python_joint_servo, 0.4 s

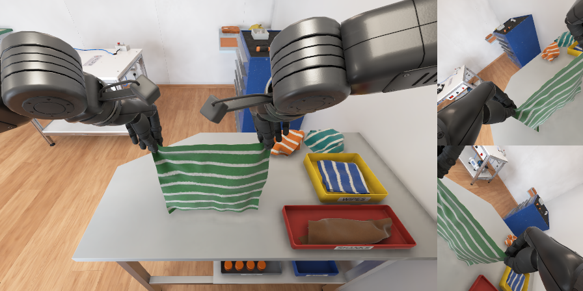R joints 147 28 -119 124 90 -69 77, 404 -99 303, 4 -22 -98, 99 16 0, 0, tips 14 40 124, 20 50 125, 4 48 126, -13 48 121, -28 49 109. L joints 102 52 -73 128 77 -87 70, 405 139 290, -2 -11 -99, -99 15 0, 0, tips 14 -45 125, 21 -53 126, 4 -48 126, -13 -47 121, -27 -49 109. Torso joints 278. Base. Head 0 40. Camera 102 1 574, 73 0 -68, 0 -100 0
right.servo_j([2.566, 0.492, -2.076, 2.159, 1.570, -1.205, 1.341])
right.gripper.move(0.000)
right.move_thumb(0.014, 0.040, 0.124)
right.move_index(0.020, 0.050, 0.125)
right.move_middle(0.004, 0.048, 0.126)
right.move_ring(-0.013, 0.048, 0.121)
right.move_little(-0.028, 0.049, 0.109)
left.servo_j([1.786, 0.915, -1.273, 2.242, 1.352, -1.511, 1.217])
left.gripper.move(0.000)
left.move_thumb(0.014, -0.045, 0.125)
left.move_index(0.021, -0.053, 0.126)
left.move_middle(0.004, -0.048, 0.126)
left.move_ring(-0.013, -0.047, 0.121)
left.move_little(-0.027, -0.049, 0.109)
torso.move(0.278)
base.move(0.000, 0.000, 0.000)
head.move(0.001, 0.697)

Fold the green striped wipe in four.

right.servo_j([2.567, 0.491, -2.077, 2.165, 1.572, -1.210, 1.378])
right.move_thumb(0.017, 0.063, 0.115)
right.move_index(0.020, 0.037, 0.121)
right.move_middle(0.005, 0.041, 0.122)
right.move_ring(-0.013, 0.047, 0.121)
left.servo_j([1.805, 0.903, -1.275, 2.245, 1.355, -1.548, 1.231])
left.move_thumb(0.018, -0.069, 0.115)
left.move_index(0.019, -0.035, 0.119)
left.move_middle(0.005, -0.041, 0.122)
left.move_ring(-0.013, -0.047, 0.122)
left.move_little(-0.028, -0.049, 0.109)
